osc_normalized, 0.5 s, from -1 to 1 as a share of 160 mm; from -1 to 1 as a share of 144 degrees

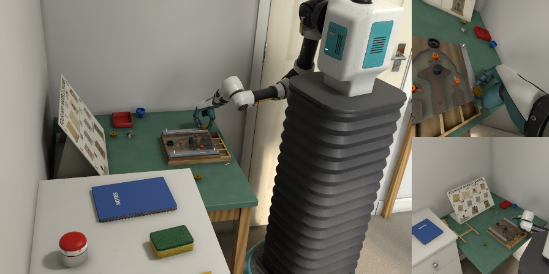R 321 -391 63, -1 -1 -100, 55 -84 0, 27, tips 14 25 124, 24 67 125, 6 67 125, -10 43 56, -22 41 51. Base. Camera 1177 1113 978, -44 -76 -49, -88 47 6

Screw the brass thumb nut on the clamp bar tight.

[0.001, -0.002, 0.002, 0.000, 0.000, 0.376, 0.45, 0.007, 0.007, 0.000, 0.000, 0.000, 0.000, 0.000, 0.000, 0.000, 0.001, -0.015, 0.039, 0.003, -0.010, 0.030, 0.000, 0.000, 0.000]
